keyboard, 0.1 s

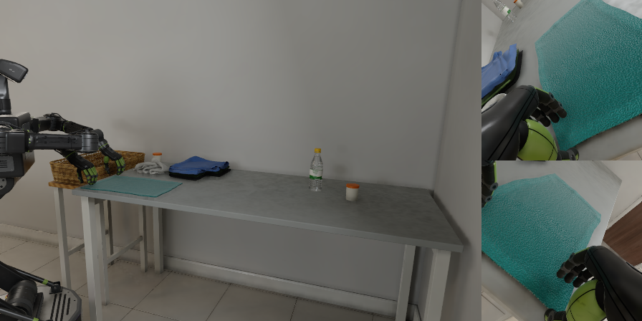R -753 482 1679, 2 100 7, 99 -1 -15, 47, tips 15 16 124, 21 78 126, 4 78 125, -12 78 122, -27 80 109. L -690 481 1864, 1 100 4, -97 0 25, 46, tips 15 -16 124, 21 -77 125, 4 -78 125, -12 -78 121, -27 -81 109. Base. Camera 1314, 0 21 98, 100 -2 0

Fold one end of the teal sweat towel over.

R> f5 s1 L> d1 f5
